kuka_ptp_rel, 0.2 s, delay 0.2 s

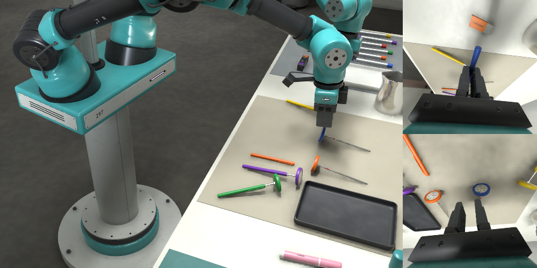R joints -23 65 63 -23 57 20, 774 31 94, 9 2 -100, -26 96 0, 22. L joints -3 46 80 -11 54 -73, 722 244 121, 1 -19 -98, 99 13 -2, 8. Camera 1031 -945 750, -44 67 -59, 84 55 1

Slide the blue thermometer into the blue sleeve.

R: PTP_REL {A1 -0.20, A2 2.24, A3 -4.12, A4 0.40, A5 1.80, A6 -0.61}
L: PTP_REL {A1 1.12, A2 0.83, A3 -3.85, A4 1.56, A5 4.22, A6 -10.22}
L: GRIP(0.0)
